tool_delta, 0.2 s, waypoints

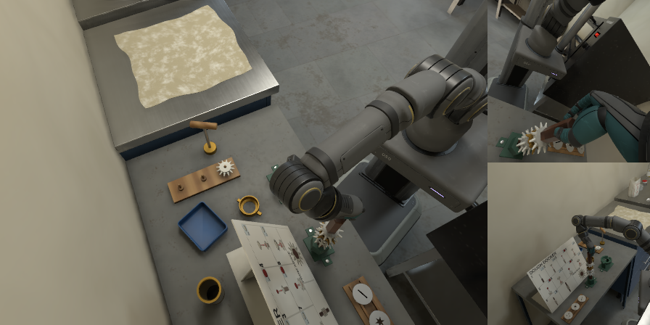R 163 624 201, 0 100 0, 100 0 1, 9, tips 15 24 104, 13 54 105, 5 38 53. Camera 888, -5 88 47, 100 5 0

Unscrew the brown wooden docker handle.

R500500500500500500506t498494500i500505500m500500501
